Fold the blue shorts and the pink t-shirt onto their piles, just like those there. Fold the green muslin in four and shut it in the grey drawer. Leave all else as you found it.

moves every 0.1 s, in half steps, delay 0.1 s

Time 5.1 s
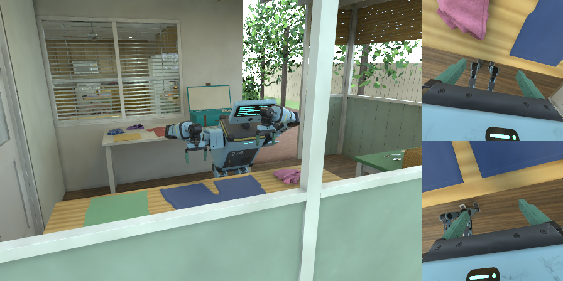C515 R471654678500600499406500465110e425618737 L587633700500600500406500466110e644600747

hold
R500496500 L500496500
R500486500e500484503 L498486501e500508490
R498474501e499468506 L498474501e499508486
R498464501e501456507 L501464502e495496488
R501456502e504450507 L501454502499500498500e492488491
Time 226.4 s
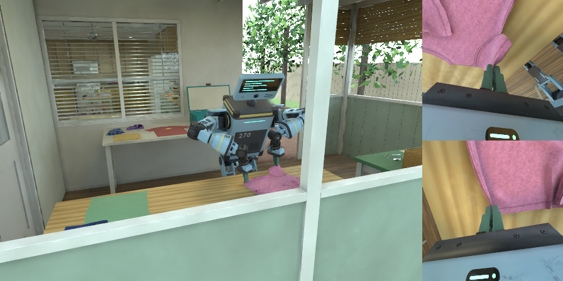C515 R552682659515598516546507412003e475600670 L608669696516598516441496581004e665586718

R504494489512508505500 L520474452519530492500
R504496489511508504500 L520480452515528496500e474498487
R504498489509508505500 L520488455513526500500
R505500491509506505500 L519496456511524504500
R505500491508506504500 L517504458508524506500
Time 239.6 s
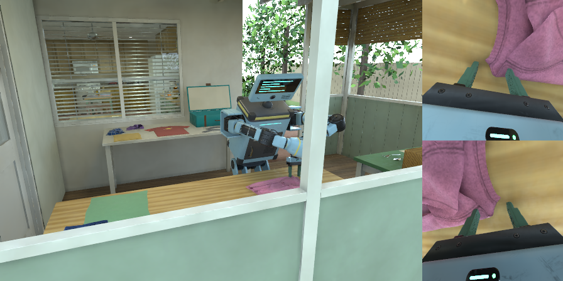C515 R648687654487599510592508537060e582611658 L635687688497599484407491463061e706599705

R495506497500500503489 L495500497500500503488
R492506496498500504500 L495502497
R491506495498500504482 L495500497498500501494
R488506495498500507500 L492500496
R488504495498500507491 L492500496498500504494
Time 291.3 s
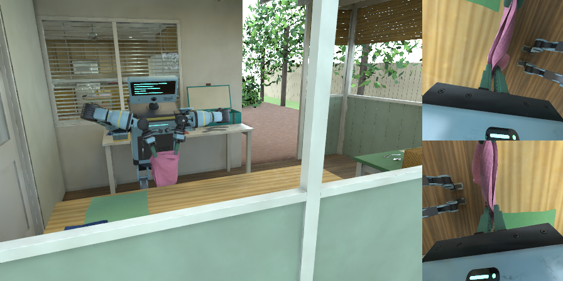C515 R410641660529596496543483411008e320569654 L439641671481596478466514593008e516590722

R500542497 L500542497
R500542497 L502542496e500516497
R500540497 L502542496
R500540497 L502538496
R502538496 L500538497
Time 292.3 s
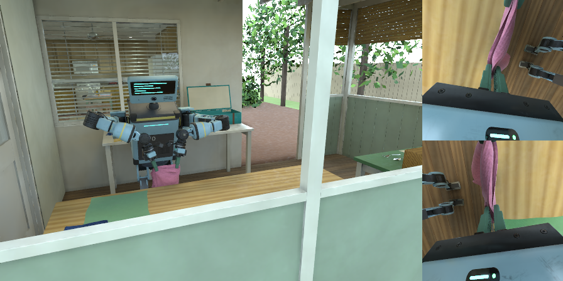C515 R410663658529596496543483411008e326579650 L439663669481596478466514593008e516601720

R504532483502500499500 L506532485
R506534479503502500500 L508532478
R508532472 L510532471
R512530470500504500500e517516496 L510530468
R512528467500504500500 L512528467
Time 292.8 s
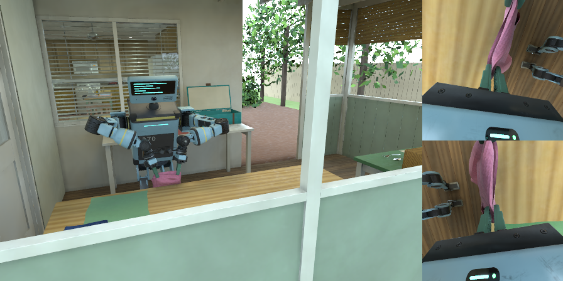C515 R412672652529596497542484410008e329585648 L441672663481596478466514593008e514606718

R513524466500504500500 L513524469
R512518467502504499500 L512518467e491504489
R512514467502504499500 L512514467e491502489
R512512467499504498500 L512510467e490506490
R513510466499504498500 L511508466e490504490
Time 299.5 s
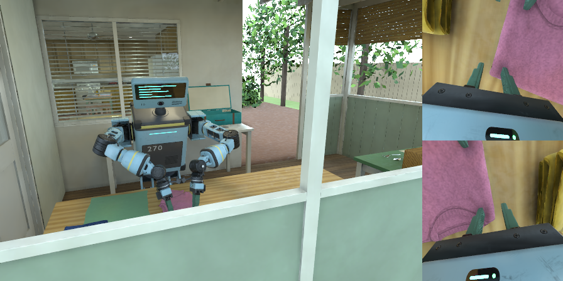C515 R446682563527594478533469411038e362599589 L475682574493593465468531589039e527611651

R506502485 L506500485
R503500487 L504500486
R504496489500502500505 L504498489499500498504
R504486492501502502500 L504488492500500500500
R502476493503500503504 L503476495503500500500e497482497
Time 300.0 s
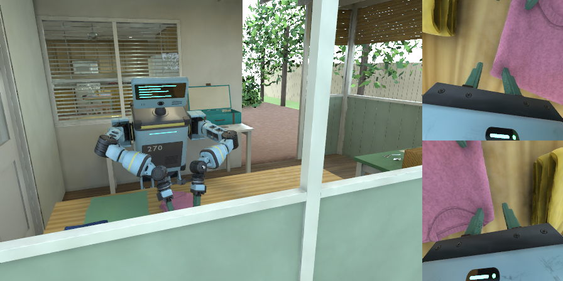C515 R447681560526594478532470410043e364599589 L476681570494594466468531590043e525610649

R499470493504498502500 L505470496504500502500e497478497
R497472497 L502470499505498503503
R493474501504498502500 L501474507507496502500
R488474502505494503500 L500474516508494504500
R484474503505488506500 L499474527509488505500
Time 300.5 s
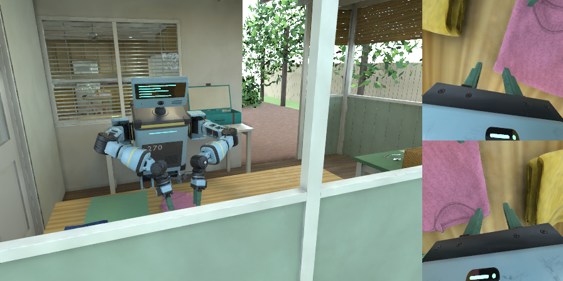C515 R446673559525595482535474410046e362595589 L477673572492595471465524590046e525606650

R478476505506484508503 L496476537512482505500
R477478506506480508500 L493478545514480507500
R475478507505478509500 L489478550515478509503
R474480509504476507500 L489480553515474509500e517482514
R476482509504474507500 L489482553514472507500
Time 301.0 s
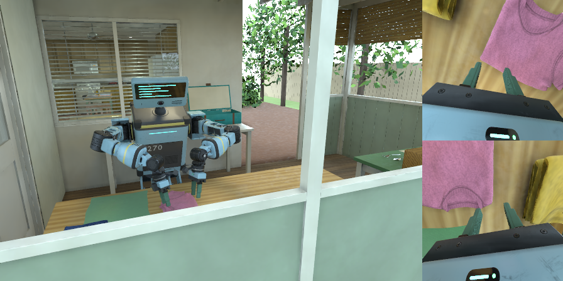C515 R439667561520598491554481418049e358593589 L475667584490598481446511583049e530602653

R479486509504474507500 L486488553512474505500
R485490510502474509500 L487490550511474504500
R489496512501474507500 L486496545508474504500
R493500514501474504500 L483498542507476502500
R493502514501472504500 L476502540507476502500
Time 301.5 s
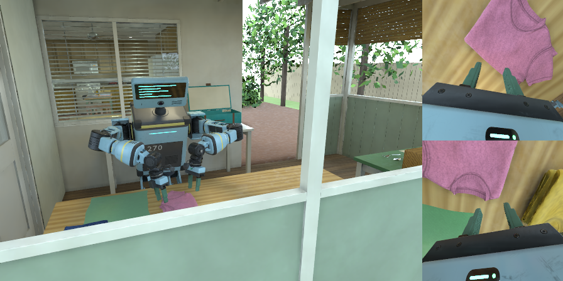C515 R435664564515599497574487434049e356592589 L471665597491599487426502568049e533600656

R496502514501470504500 L472502538507474502500e497492497
R497502515501468504500e501494502 L466504538506472501500
R497502515501466504500 L462504539507470499500
R496500514501464504500 L456504538507470499500
R494504515501462504500 L454504538507468499500
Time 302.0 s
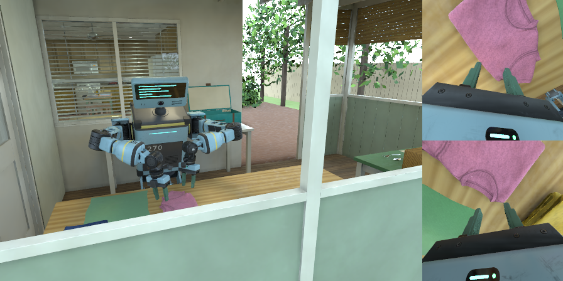C515 R434665568511599502591491460049e357592589 L461666608493599491411498545049e530599653

R497504515501464504500 L452504536504468499500
R497504515502464506500 L450504536504468499500
R497502515501464504500 L450504533506470498500
R496502514501464504497 L449506532506470498500
R495504512501464504497 L451506532504470499500e460498473
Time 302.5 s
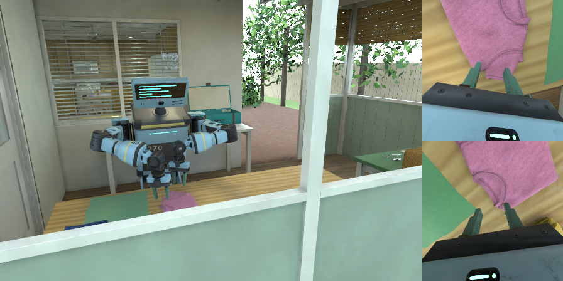C515 R433666572505600506600495494045e358593589 L447667618498600494401499516049e521600646

R497504513503466503500 L453504531506472501500
R497502513503470503500 L455504527506474501500
R498502510501472504500 L458504524504476499500
R498502510500474503500 L461504522503478497500
R499502508500478503500 L467504519504482499500
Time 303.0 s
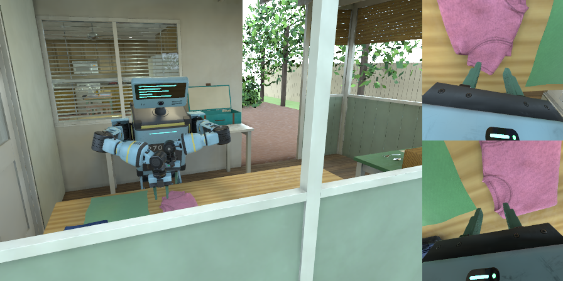C515 R432667575499600508597499523046e360594589 L435668625500600498400500492049e511601640

R498502507500482503500 L473502517503486500500
R498502504501486502500 L482502512503488500500
R498502504501492502500 L491502508
L497500503500498500500
R500500500
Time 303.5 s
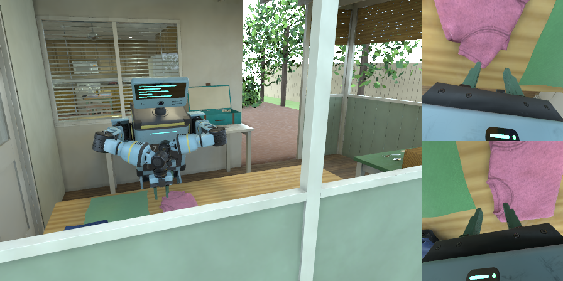C515 R432667577497600508594500534046e361594589 L431668628500600500402500483049e507602638

hold
R502500499499500498500 L500502500
R505510493495500494500 L499510498502502499500
R508520488490500490500 L499522498500504497500
R510528481487502487500 L497532500499506496500
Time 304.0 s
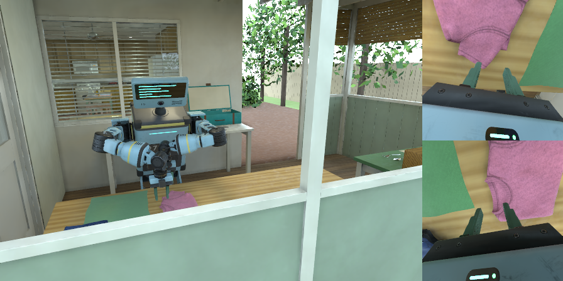C515 R433669575501600504594498534046e360595589 L430671628501600500401501484049e506603638

R513532479485502484503 L498536501499508496500
R513536479483500483500 L498538501502508496500e485514494
R515536480483500483500e489512499 L497540500502506496500e485514494
R510532484487502487500 L497536500500504497500
R507526489491500492500 L500530500499504498500
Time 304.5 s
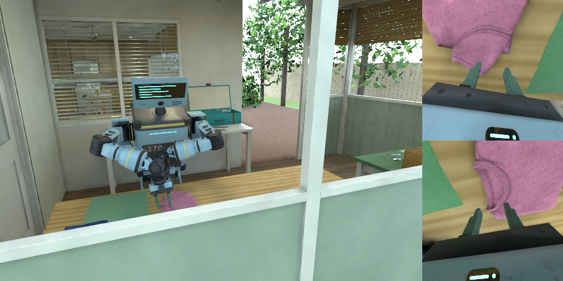C515 R436678570514598490594490534049e357599588 L430681628505600501401505490049e502608636

R503524495 L500524500
R502520499497500497500 L500520500
R500518500 L500518500
R500516500 L500516500
R502512499 L500512500
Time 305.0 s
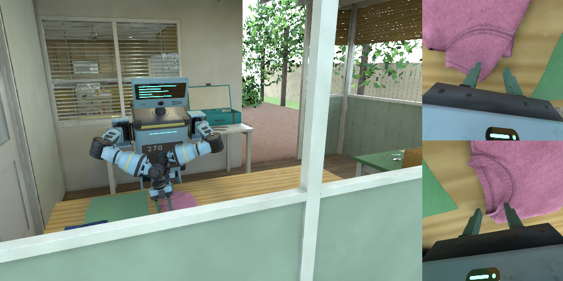C515 R437684569517598487593488534049e357602588 L430687628505600500401505491049e502611637

R500510500 L500510500
L500506500
hold
R500500500
hold
R500500500500500500495 L500500500502500499496
L503500500
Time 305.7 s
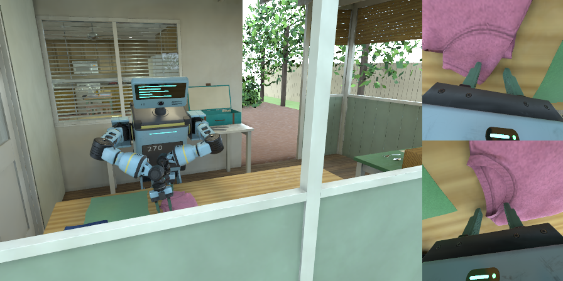C515 R437685569517598487593488534048e357603588 L430688628505600500401505491049e501612636

R497500500501500502495 L506500501499500498491
L506500501499500498500
R500500500500500500495 L506500501502500499495
R499500498500500497500 L506500501502500499500
R499500498500500497495 L506500501499500498494
